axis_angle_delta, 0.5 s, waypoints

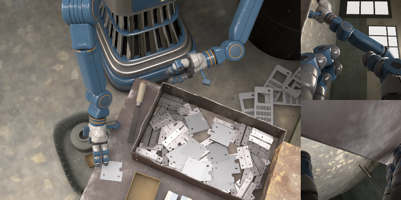R 627 -407 -18, 55 -33 -77, 83 8 55, 115, tips 0 -72 116, 15 71 117, -15 71 117. L 535 -76 197, -1 -100 -7, 6 -7 100, 30, tips 0 27 116, 15 -25 117, -15 -25 117. Camera 1094 -385 1409, -37 15 -92, 37 93 0

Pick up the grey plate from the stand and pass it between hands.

right position: -2.7 0.7 -0.4; rotation: -0.08 0.98 0.16 0.9; gripper: 10.5; thumb: 0.0 0.0 0.1; index: 0.3 -1.2 0.4; middle: 0.0 0.0 0.0
left position: 0.0 0.0 0.0; gripper: 3.0; thumb: 0.0 0.0 0.0; index: 0.0 0.0 0.0; middle: 0.0 0.0 0.0
